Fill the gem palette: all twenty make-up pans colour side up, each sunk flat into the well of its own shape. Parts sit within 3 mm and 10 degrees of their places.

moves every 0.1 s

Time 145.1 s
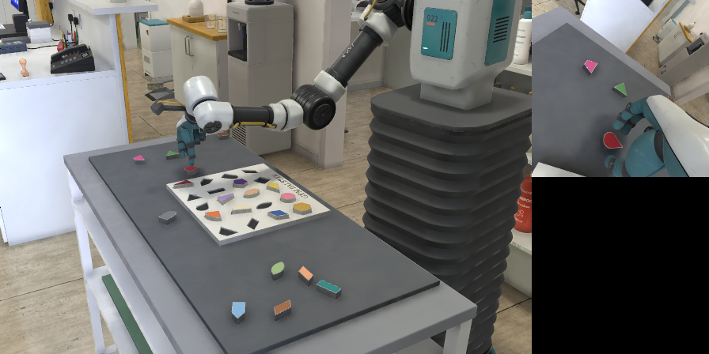C524 R454639595500600500463500593037t514521624i524573625m507573625r490541563l478540557e536607602

R501507509r500500502
R501506500r500500502l501500501
R501502500500500500500
hold
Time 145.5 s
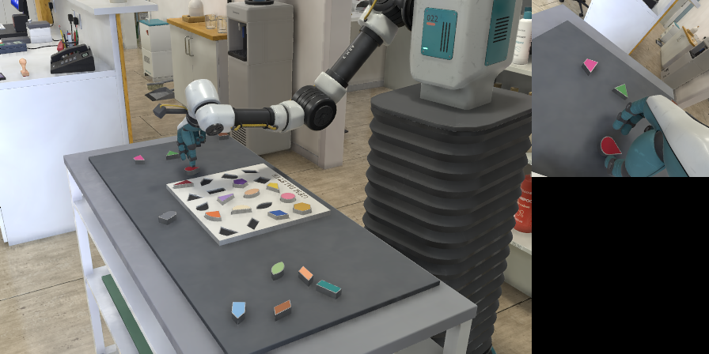C524 R453641597500600500461500592037t514520624i524573625m507573625r490541565l479540559e537608604

Rr500500501l500499501
R502498500
R502499500500498501500
R501500499500495501500
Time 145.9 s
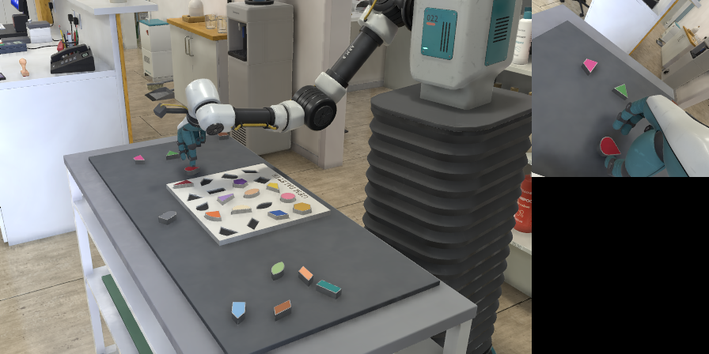C524 R453641597500600500461500592037t514520624i524573625m507573625r490541566l479539560e537608605

R501500499500491500500
R501500499500486500500
R502502500500481500500
R501502500500479500500
